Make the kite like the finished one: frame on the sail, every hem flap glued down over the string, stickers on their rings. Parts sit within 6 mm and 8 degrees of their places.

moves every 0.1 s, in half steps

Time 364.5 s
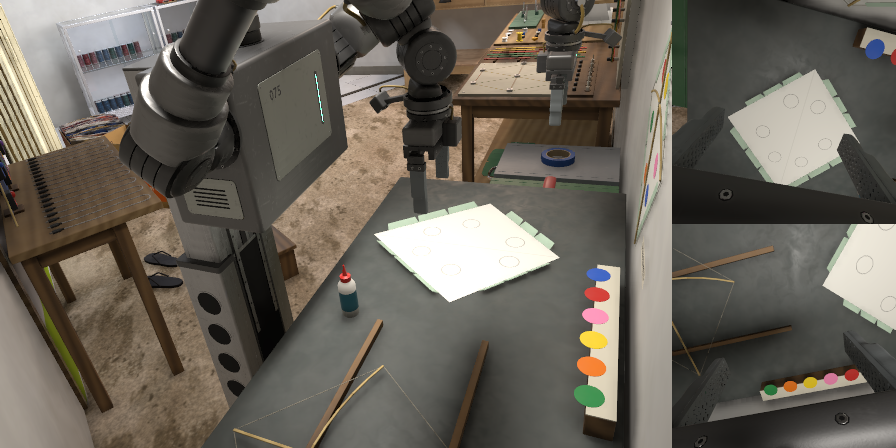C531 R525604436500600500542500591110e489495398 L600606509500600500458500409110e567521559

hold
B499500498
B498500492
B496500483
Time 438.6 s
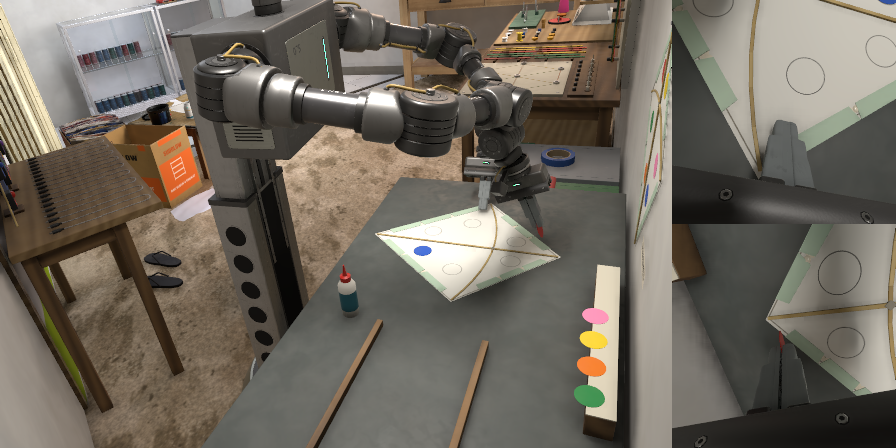C531 R589665500534593484416538539000e528585467 L571679546476582448409500541000e572595637

R497546536
R500534508
R500516502
hold
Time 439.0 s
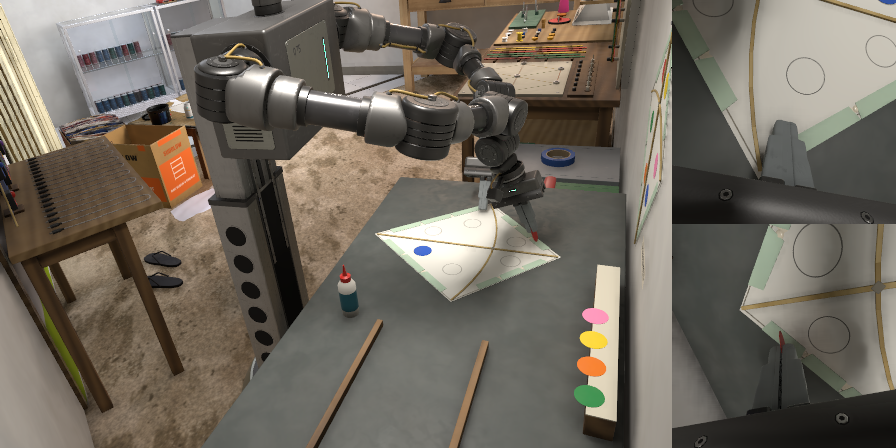C531 R589672504534593484416538539000e528589471 L571679546476582448409500541000e572595637

hold
hold
hold
hold
R502498498
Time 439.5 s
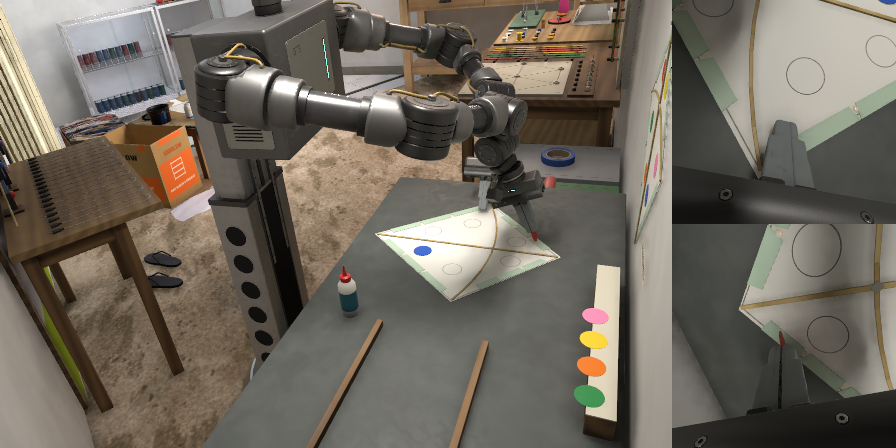C531 R589672504534593484416538539000e528589471 L571679546476582448409500541000e572595637

hold
hold
hold
R498508498
R494514498
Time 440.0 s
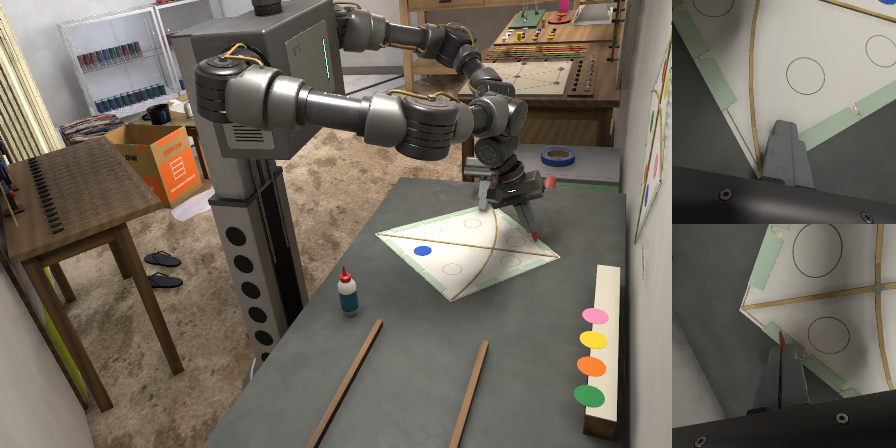C531 R589672504534593484416538539000e528589471 L571679546476582448409500541000e572595637

R484516503
R476512509502502502500
R472512513504502506500
R472510513504500512500
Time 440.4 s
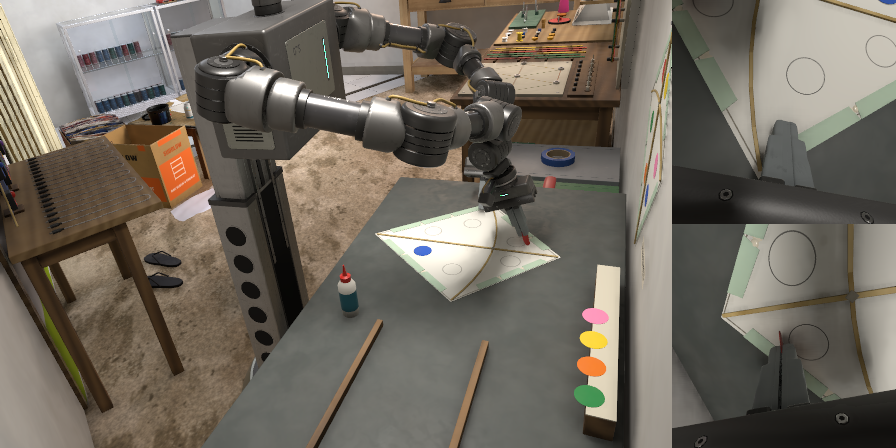C531 R585675506532593485416536540000e527592470 L571679546476582448409500541000e572595637

R478512511509500522500
R480516509513500532500e507490522
R486520506517500535500e511484534
R490518506517500533500e512488546
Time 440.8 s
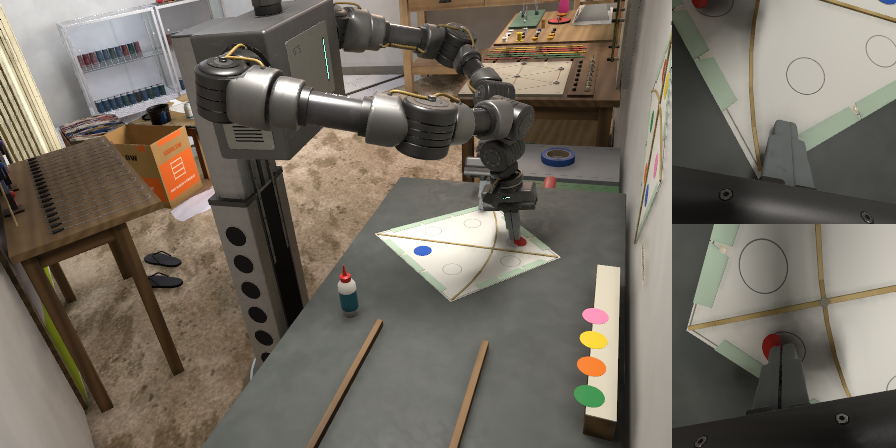C531 R580678507514599493411516542000e528590474 L571679546476582448409500541000e572595637

R494518502513500528500
R496518502509500520500
R498512500504500510500
R500506500502500504500
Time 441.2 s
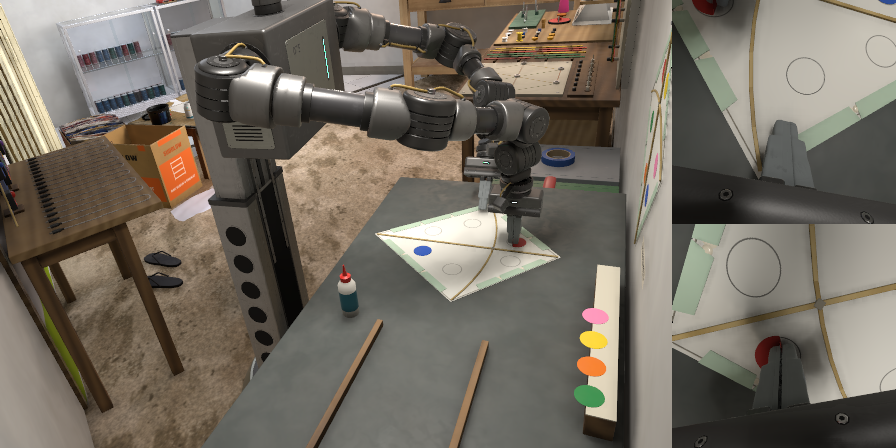C531 R580681508499600500410499543000e529590483 L571679546476582448409500541000e572595637

R500504500
hold
hold
R502500500
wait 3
R500500500500500500522
hold
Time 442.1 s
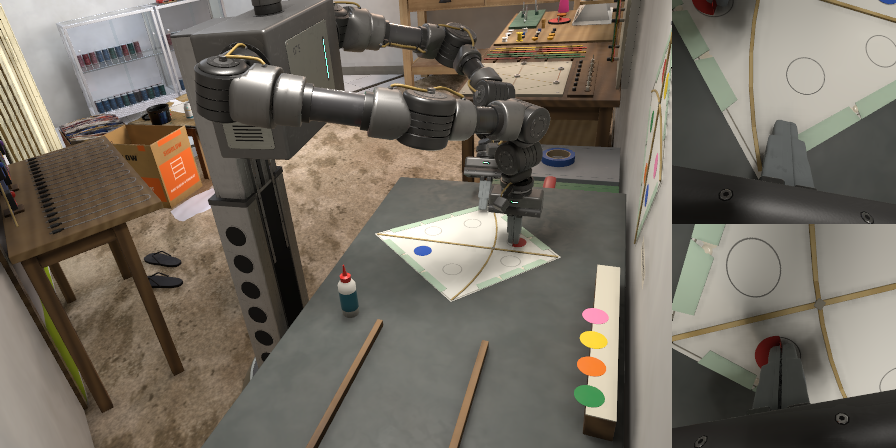C531 R580681508499600500410499543000e530590484 L571679546476582448409500541000e572595637

hold
hold
hold
hold
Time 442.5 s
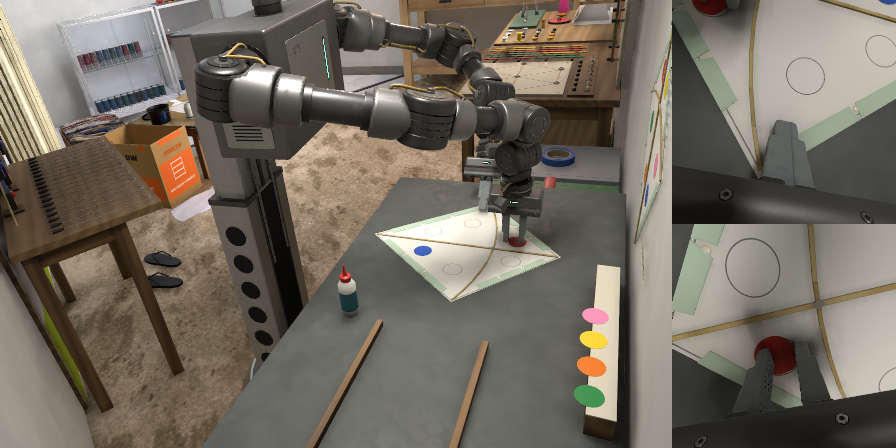C531 R579680508499600500410499543022e530590484 L571679546476582448409500541000e572595637

R498502500
R490504504
R486500506
R490490504
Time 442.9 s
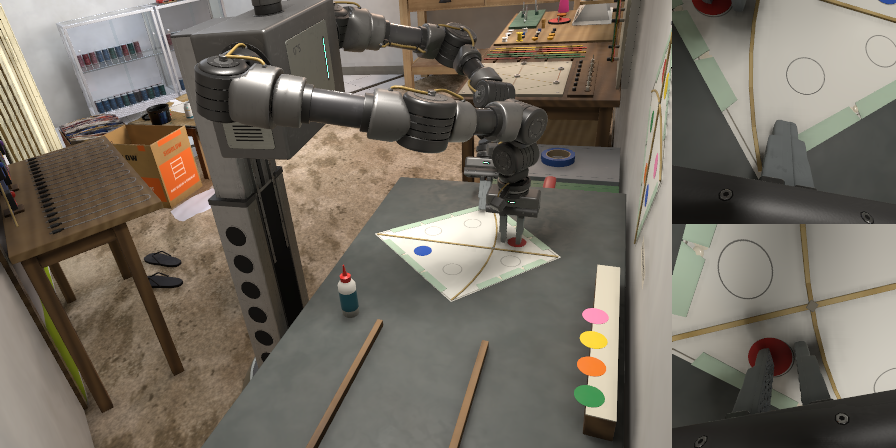C531 R578681509499600500410499543022e529591482 L571679546476582448409500541000e572595637

R502484498
R512484496
R516492493
R518504491
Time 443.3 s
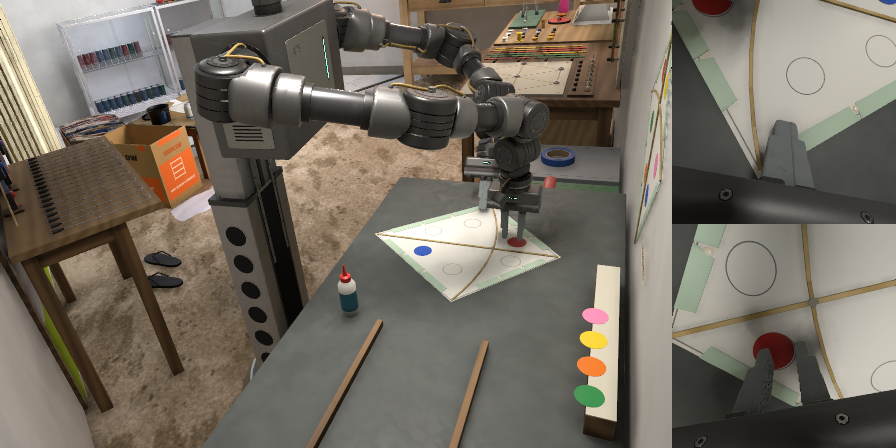C531 R579678508499600500410499543022e530589482 L571679546476582448409500541000e572595637

R514514494
R508520498
R504518498
hold
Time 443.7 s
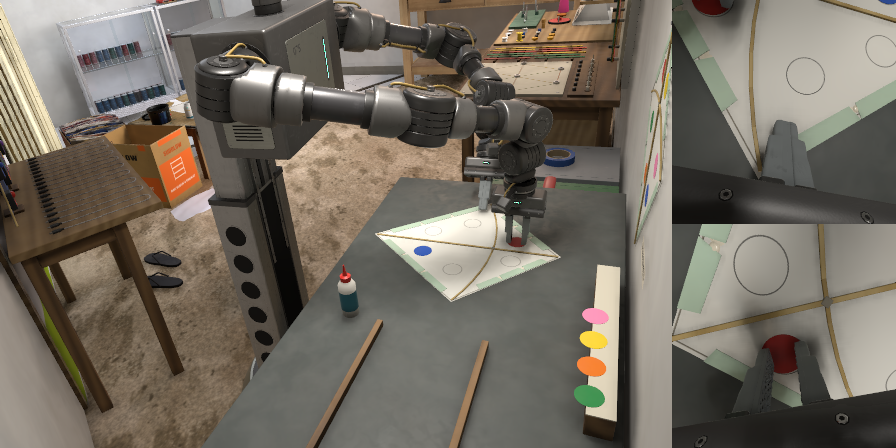C531 R581681507499600500410499543022e530590487 L571679546476582448409500541000e572595637

hold
R500480496500500498500
R502456488498500496500
R507442456496500488500e499460416
